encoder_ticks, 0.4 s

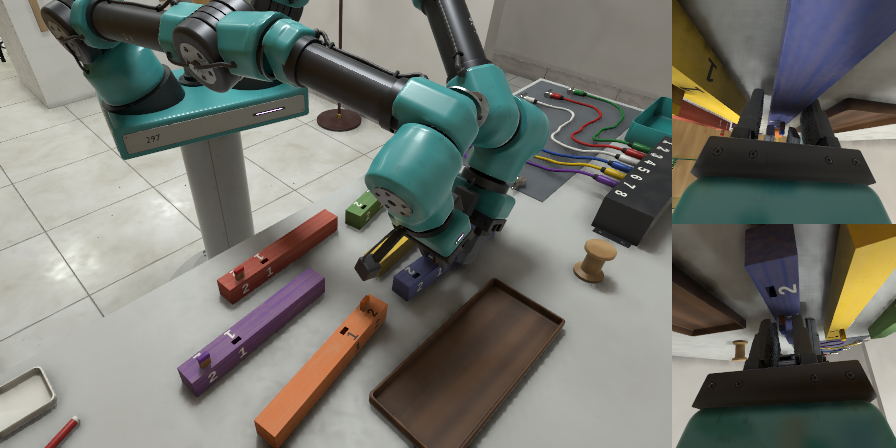R joints -20 84 21 10 76 -83, 812 106 53, -9 47 -88, -98 -20 -1, 22. L joints -3 62 62 10 49 -82, 797 147 29, 10 -46 -88, 98 20 1, 47. Camera 1138 -262 489, -66 39 -64, 50 86 1
1823,3009,2292,2157,2916,1099,22,2013,2758,2754,2159,2611,1111,47

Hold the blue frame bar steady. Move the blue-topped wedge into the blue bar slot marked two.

1823,3009,2291,2157,2916,1099,0,2012,2757,2755,2159,2610,1111,2
